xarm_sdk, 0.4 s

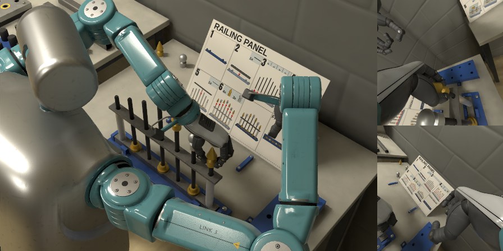R 453 -333 351, -6 16 -98, 96 30 -1, 27, tips 16 18 106, 16 76 108, 6 44 74. L 360 -228 220, 2 -2 -100, -50 87 -3, 16, tips 15 -29 124, 24 -60 125, 6 -60 125. Base. Camera -216 -690 1117, 50 47 -73, 68 -73 0
right.set_servo_cartesian([453.2, -332.8, 351.4, -179.2, -10.0, 107.1])
right.set_gripper_position(242)
right.move_thumb(16.3, 17.6, 106.3)
right.move_index(16.1, 76.1, 108.0)
right.move_middle(6.3, 43.7, 74.0)
left.set_servo_cartesian([360.2, -227.7, 220.3, -178.2, 0.5, -150.3])
left.set_gripper_position(140)
left.move_thumb(15.5, -29.4, 124.0)
left.move_index(23.6, -60.3, 125.2)
left.move_middle(6.3, -60.2, 124.9)
base.move(0.0, 0.0, 0.0)

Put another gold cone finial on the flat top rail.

right.set_servo_cartesian([453.1, -332.8, 351.4, -179.2, -10.0, 107.1])
right.set_gripper_position(243)
right.move_thumb(16.2, 17.5, 106.3)
right.move_index(16.0, 76.0, 108.0)
right.move_middle(6.3, 43.7, 74.2)
left.set_servo_cartesian([360.8, -227.1, 207.2, -178.3, 1.0, -150.3])
left.set_gripper_position(8)
left.move_thumb(17.1, -41.6, 120.8)
left.move_index(22.3, -52.6, 122.7)
left.move_middle(6.3, -56.9, 123.7)
base.move(-0.2, 0.0, 0.0)
